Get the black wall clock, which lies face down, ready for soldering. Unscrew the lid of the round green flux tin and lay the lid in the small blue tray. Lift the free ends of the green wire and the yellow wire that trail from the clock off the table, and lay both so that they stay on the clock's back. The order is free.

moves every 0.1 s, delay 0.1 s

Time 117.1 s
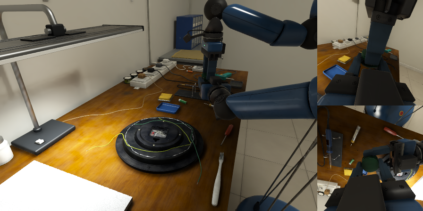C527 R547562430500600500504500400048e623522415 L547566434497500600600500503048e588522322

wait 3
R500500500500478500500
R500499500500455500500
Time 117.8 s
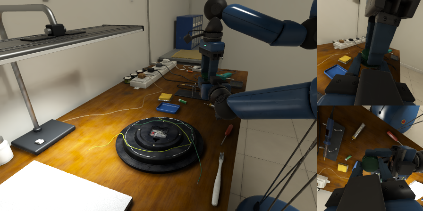C527 R547562430500600500535500406048e623522415 L546566434495500600600500505048e589522321

R501499500500445500500
R500499500500446500500
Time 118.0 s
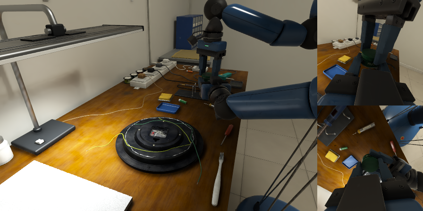C527 R547562430500600500571500429048e623522415 L547566434497500600600500503048e588522322

R500500500500446499500
R501500500500446499500
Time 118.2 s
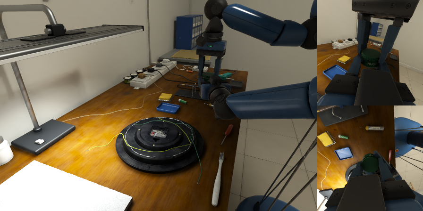C527 R547562430499600500593501463048e623522415 L547566434497500600600500503048e588522322

R501499500500446500500
R501499500500446500500
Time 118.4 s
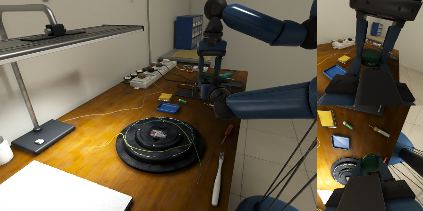C527 R547562430500600500600500504048e623522415 L547566434497500600600500503048e588522322

R500500500500446499500
R500500500500446499500
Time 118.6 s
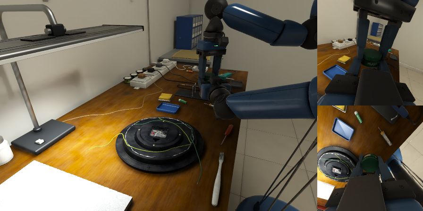C527 R547562430499600500590501543048e623522415 L547566434497500600600500503048e588522322

R500499500500446499500
R501499500500446500500
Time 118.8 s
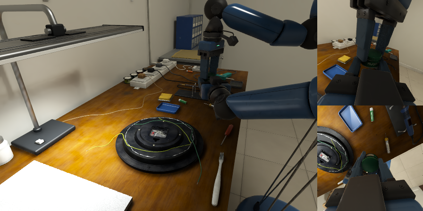C527 R547562430499600500565500576048e623522415 L547566434497500600600500503048e588522322

R501499500500446500500
R501500500501446499500
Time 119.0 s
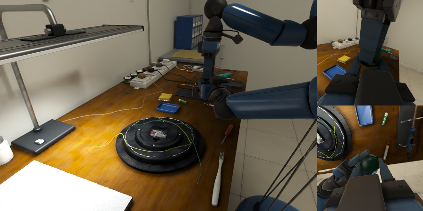C527 R547562430499600500530500596048e623522415 L547566434497500600600500503048e588522322

R500500500501446499500
R500500500500446499500
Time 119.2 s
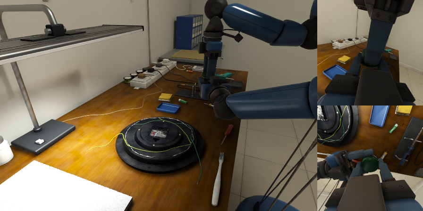C527 R547562430499600500489500599048e623522415 L547566434497500600600500503048e588522322

R500499500500446500500
R501499500500450500500
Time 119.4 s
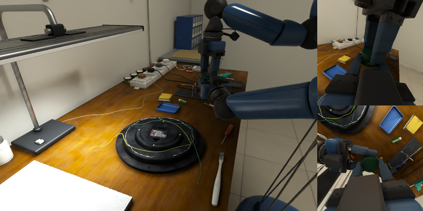C527 R547562430500600500450500587048e623522415 L547566434497500600600500503048e588522322

R501500500500469500500
hold
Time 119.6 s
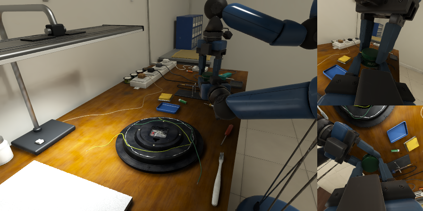C527 R547561430499600500421500562048e623522415 L547566434497500600600500503048e588522322

hold
hold
